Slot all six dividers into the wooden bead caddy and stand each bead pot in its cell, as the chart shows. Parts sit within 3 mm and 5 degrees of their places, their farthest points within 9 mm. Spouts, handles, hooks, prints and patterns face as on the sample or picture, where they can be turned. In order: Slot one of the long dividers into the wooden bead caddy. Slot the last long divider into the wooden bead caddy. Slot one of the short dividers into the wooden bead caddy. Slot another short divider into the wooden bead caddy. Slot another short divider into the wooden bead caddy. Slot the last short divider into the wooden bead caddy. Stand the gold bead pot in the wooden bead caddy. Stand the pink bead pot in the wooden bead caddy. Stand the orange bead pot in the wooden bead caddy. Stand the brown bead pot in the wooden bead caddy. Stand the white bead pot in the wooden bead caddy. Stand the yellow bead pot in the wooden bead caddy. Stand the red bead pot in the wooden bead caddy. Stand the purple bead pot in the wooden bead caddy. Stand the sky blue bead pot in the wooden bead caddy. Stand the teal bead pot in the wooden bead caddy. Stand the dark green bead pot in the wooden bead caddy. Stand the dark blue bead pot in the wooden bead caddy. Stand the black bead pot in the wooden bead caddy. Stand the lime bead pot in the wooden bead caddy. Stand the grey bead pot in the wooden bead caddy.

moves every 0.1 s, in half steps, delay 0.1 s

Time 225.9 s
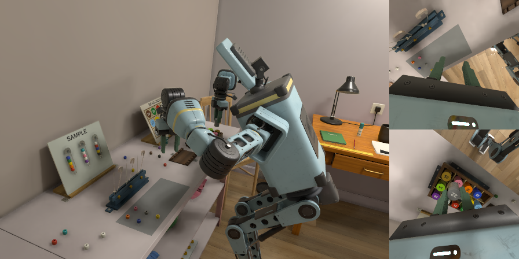C522 R544640628500600500539500408028e580583696 L486627497499600500591501540042e527600438

B500535500
B500536500
B500535500
B500534500
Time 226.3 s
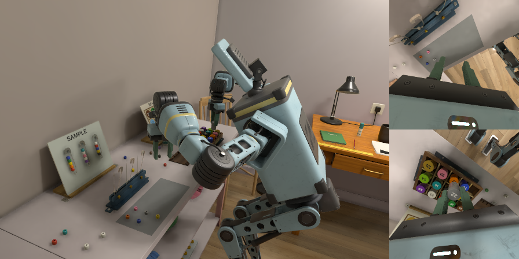C522 R539640614500600500539500408028e574583682 L480627483499600500591501540042e521600424

B500531500
B500528500
B500523500
B500518500
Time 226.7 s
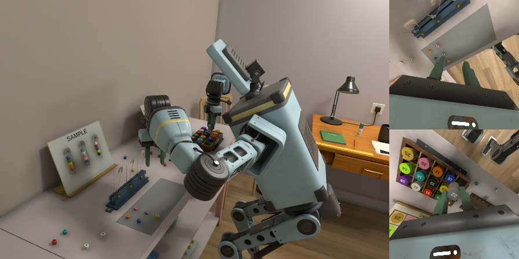C522 R534640601500600500539500408028e569583669 L475627470499600500591501541042e516600411

B500512500
B500506500
hold
hold
